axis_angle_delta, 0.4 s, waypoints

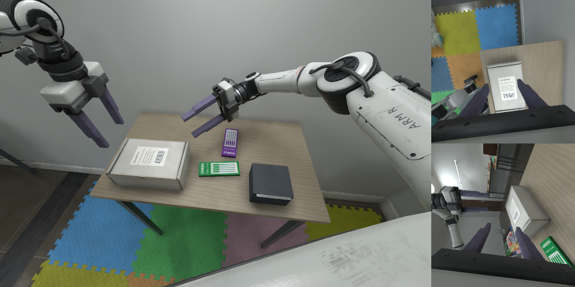R 536 -35 178, -29 92 -27, -1 -28 -96, 70. L 531 189 213, 0 0 -100, 95 -32 0, 80. Base. Head -14 50. Camera 144 -18 547, 62 -16 -77, -24 -97 0

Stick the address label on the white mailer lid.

right position: 0.0 0.0 0.0
left position: 0.1 0.4 0.4; rotation: 0.95 0.32 0.02 0.3
base: 0.0 0.0 0.0
head: 0.1 0.0
